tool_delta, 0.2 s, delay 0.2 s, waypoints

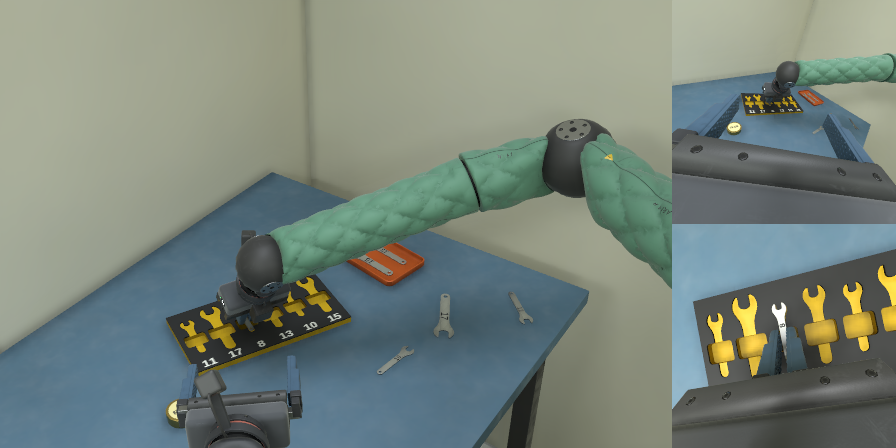R -173 975 1145, -24 87 44, 88 0 47, 8. L -125 737 759, -6 15 99, 100 -4 7, 110. Camera 1003, -1 56 83, 100 2 0

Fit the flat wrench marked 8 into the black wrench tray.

R498500503500500500492 L500500500500500500500
